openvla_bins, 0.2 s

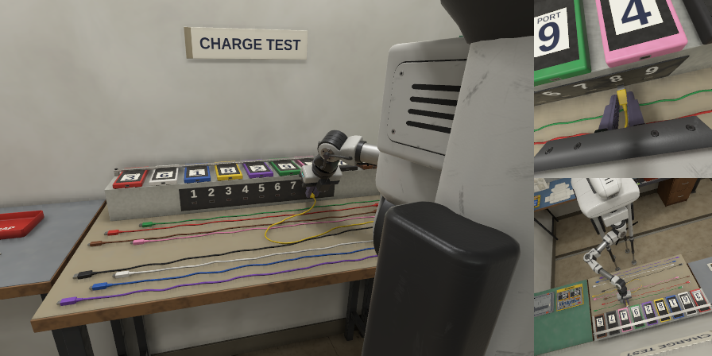R 144 47 953, -12 58 81, 98 -8 21, 15. Base. Camera 410, 0 -94 -33

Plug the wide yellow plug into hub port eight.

126 125 136 128 128 128 0 128 128 128
